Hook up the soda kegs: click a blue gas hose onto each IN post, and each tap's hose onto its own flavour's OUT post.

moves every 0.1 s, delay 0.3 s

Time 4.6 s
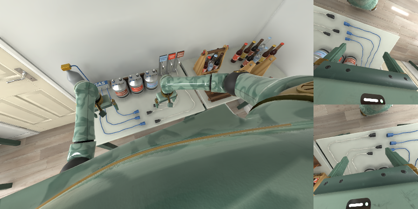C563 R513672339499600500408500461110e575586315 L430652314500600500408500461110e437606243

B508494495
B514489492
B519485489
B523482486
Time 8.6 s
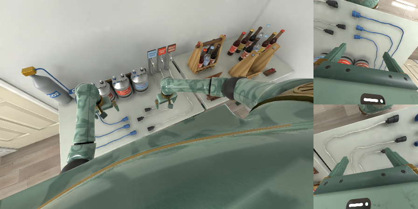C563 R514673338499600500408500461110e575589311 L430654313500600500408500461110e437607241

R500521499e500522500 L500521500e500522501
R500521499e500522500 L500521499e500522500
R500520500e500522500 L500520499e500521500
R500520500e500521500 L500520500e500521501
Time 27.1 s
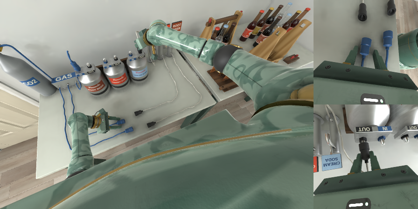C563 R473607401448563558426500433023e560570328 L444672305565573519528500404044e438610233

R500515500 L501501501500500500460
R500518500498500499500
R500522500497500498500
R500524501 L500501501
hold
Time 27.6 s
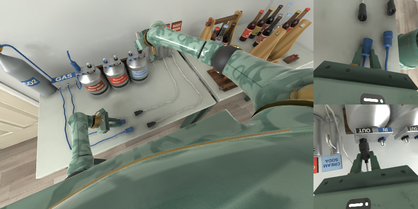C563 R473609402448563558426500433023e559570328 L444672305565573519528500404022e438610234

R500518500
R500513500498500498500
R500507500
R500503500499500499500
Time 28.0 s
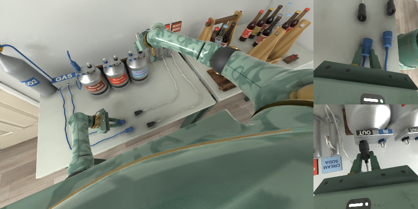C562 R472610402448563558426500433023e559571328 L444672305565573519528500404022e438610234

R500499500
hold
hold
hold
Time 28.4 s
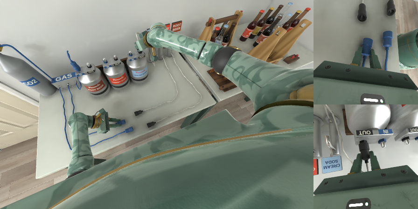C563 R473610401448563558426500433023e560571327 L444672305566573519528500404022e438610233

R500498500
R500498500499500499504 L500500500
R500499500 L499495501502502502500
R500499500500500500514 L499487502504505506500
R501500499 L500474504508510511500
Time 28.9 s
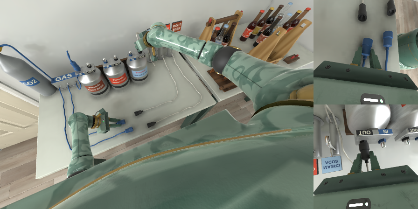C563 R473610401448564557426500433023e559570327 L444672304566573519528500404022e438610233

R503501497499501500500e504498501 L500464506511515515500
R509500491495504501500 L499458509513517517500
R516498485491507502507 L499458512513517517500e504500502
R525499478485511503500 L499458515513518517500e502498508
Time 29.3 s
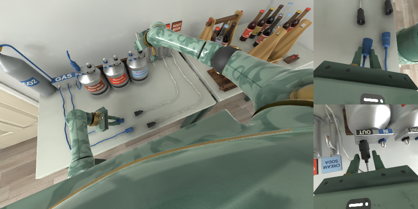C563 R473610401449564557425500433037e560570327 L443662306557580519514514402022e440611230

R531503473480515503500 L499458519513518517500
R530508470477517504500 L498460522514517518500
R527513466476518505500 L497460524514518519500
R522517462475519505500 L498462526514518518500
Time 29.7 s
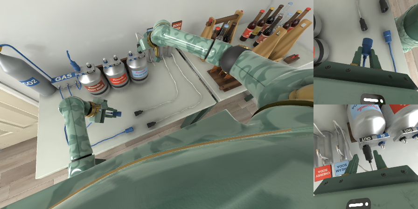C563 R482609392454573551416484447044e569570326 L443644313541588523483532407022e441610232

R518520460474520504500 L498464528514517518500
R511523460474520504500 L497466530514517518500
R507525460474519504500 L496468531513517518500
R503526460475519505500 L495470532513517517500
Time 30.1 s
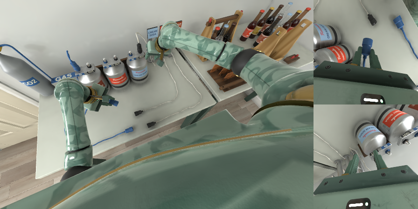C563 R492616377460585535408465481044e577571323 L442628324523591534451541424022e437607240

R500527460475519505500 L495471534514517517500
R497529460474519505500 L494473536515517518500
R494530461474519505500 L493475537515517518500
R492531463475519505500 L492478538514518518500
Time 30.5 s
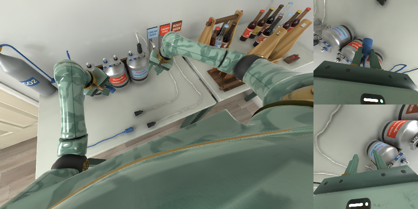C563 R494627361461591513412459521044e580575320 L440615338510587547423537448022e430602249

R490531464476519505500 L491481538514517518500
R488532467476519504500 L489485538514517518500
R485532469476518505500 L489488536514516517500
R483532472476518505500 L490492531512514514500
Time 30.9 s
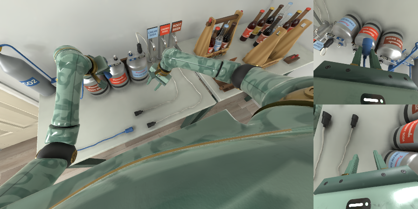C563 R490640345454589491426467559044e579582315 L437606354502578563405522476022e422595256

R483531476478517504500 L492495524509511511500
R484526482482514504500 L494497515506507507500
R487521487486511503500 L497499507503503503500
R492513493492507502500
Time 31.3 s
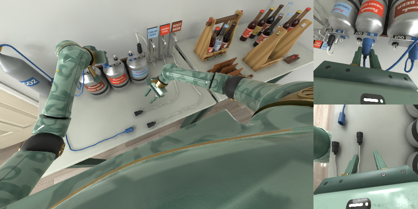C563 R484654333444579475447489584044e573590310 L434603367501567574400503499022e416589260

R496506497496503501500 L500500500501500500500
hold
hold
hold
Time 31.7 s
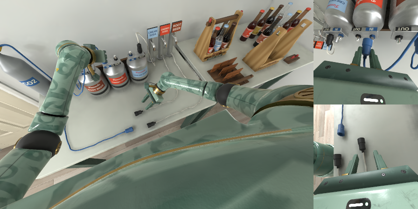C563 R480661330439573470457500590044e568594307 L433602369501564576400500502022e415588260

hold
R498502497 L499500503
R496505494 L496500508
R492510490500501500500 L493500515
R489513488 L491500520
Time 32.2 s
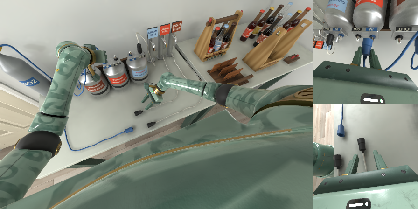C563 R479661330439573470457500590044e568594307 L432603370501564577400500501022e415588261

R488515488 L491501520
R488514490 L492503517
R490512492 L495505510
R493510495 L498507504
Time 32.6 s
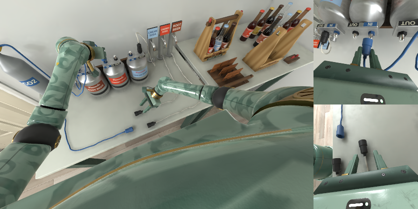C563 R475666325438573471457500590044e564597304 L429603378501565576400500502022e416583266

R496507497 L499509501
R497503498 L500510500
L500508499
R500500500 L500505499
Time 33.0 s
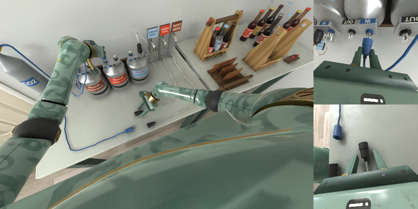C563 R472670323438573471457500590044e560599302 L428607381501564577400500502022e417581268

hold
hold
hold
R500500500500500500460 L501506500
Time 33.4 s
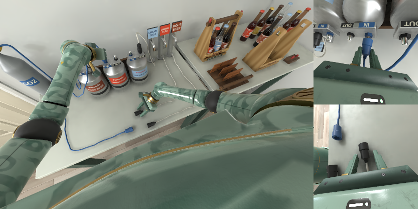C563 R471671323438573471457500590044e559599302 L428608381501564577400500502022e417582267

R500500500500500500460 L501510500498500500500
R500500500500500500460 L501514500
R500500500500500500490 L501518500
R500500500500500500490 L501521500497500499500
R500500501500500500490 L501523500
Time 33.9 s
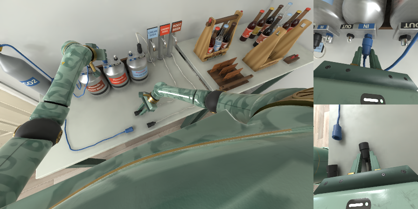C563 R471671323438573471457500590023e559599303 L428609381501564577400500501022e418582268

hold
L501518500
L501513500496501500500
L501507500
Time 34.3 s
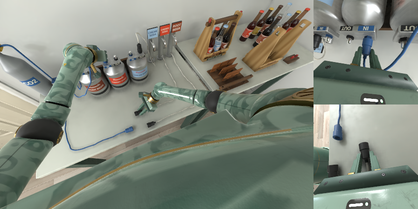C563 R471671323438573471457500590023e559599303 L428611382501563578400500501022e418582268

L501502500497500500500
L501499500499500500500
L502498500
hold
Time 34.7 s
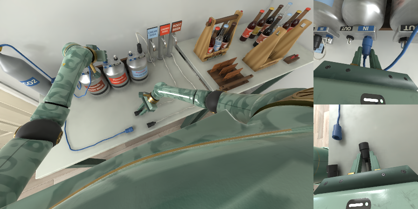C563 R471671323438573471457500590023e559599302 L428611381501564577400500502022e418582267

hold
R500494500503498499500 L501498500500500500505
R500487501507495499500 L501499500500500500514
R499476503513490498500
R498467505518485497500 L500501497499499499500
R496459507521482497500 L499500489497497496500
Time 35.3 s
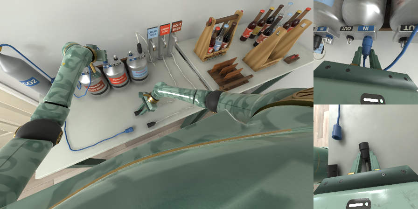C563 R471669323440575472456498590023e561598303 L428610381501564577400500502035e418582267

R495457509522482497500 L498499479495494493508
R493458511523482497500 L495499467492489489500e492514483
R492460513523482496500 L493501457489485485500e492517479
R491460516522482496500 L492506450487482481500
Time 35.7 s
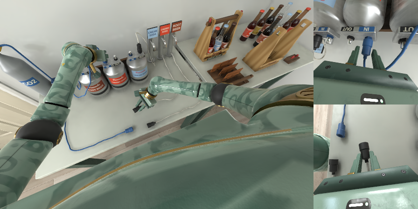C563 R470655325448583481437477574023e565591311 L428610378502566575400504499044e417584265

R490461517522482496500 L494510448486481480500
R489462519523482497500 L496514448485481480500
R488464520523482497500 L499515450485481480500
R487465522523482496500e486479515 L502518450485481480500
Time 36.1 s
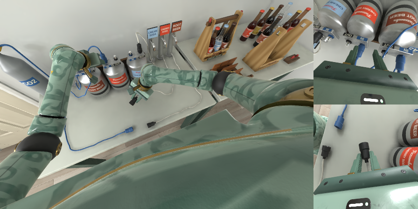C563 R467638332455589498420461545023e562584318 L425612360502577564406524475044e415593255

R486466525523482496500 L505520449485481479500
R485468526523482497500 L507522449485480479500
R485471527522482497500 L509523450485480479500
R484473528523482497500 L511525451485481479500
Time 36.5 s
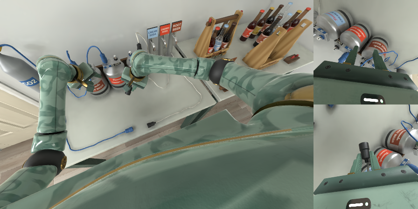C563 R462622341458589517410456507023e556575324 L424618338511587548427540444044e418601244

R484475530523482497500 L512527451484481479500
R483479530523483497500 L514527454485481480500
R483480532523483497500 L516528457485481480500e513511466
R483484533523483497500 L517530460486482481500e516509467
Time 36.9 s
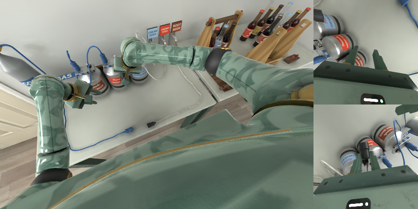C563 R455610352455583534412465469023e551569328 L428628318526590535460543419044e422607231

R483488533522482497500 L519531463486483481500e517507468
R486492528519485497500 L521532468487483482500e519506472
R490495522515489498500 L522532474488483483500e521505477
R494497514510493499500 L523533480488484483500e522504484
